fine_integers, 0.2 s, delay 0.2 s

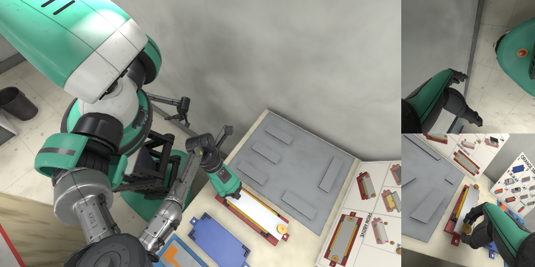R 428 -155 914, 0 0 -100, 79 -61 0, 26, tips 14 26 124, 24 66 125, 6 67 125, -10 43 56, -22 42 51. L 96 308 605, -80 -2 -60, -51 -51 70, 96, tips 15 12 123, 21 -106 124, 4 -106 125, -13 -107 122, -28 -104 102. Base. Camera 385 -340 1574, -10 50 -86, 99 13 -4
42815,-15529,91450,28140,13885,1,2576,1450,2580,12441,2400,6602,12548,592,6711,12509,-1026,4261,5578,-2181,4159,5098,9632,30802,60459,21424,-12130,-10583,9600,1507,1198,12309,2107,-10566,12423,399,-10619,12530,-1253,-10690,12154,-2812,-10438,10221,0,0,0

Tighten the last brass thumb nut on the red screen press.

42660,-15587,91401,19533,24599,-22,3633,1454,2019,12443,2397,7249,12542,592,7184,12511,-1020,4002,6362,-2144,3947,5721,9630,30797,60477,21430,-12135,-10586,9600,1502,1197,12309,2112,-10565,12424,398,-10618,12530,-1256,-10691,12154,-2814,-10437,10222,6,-3,0
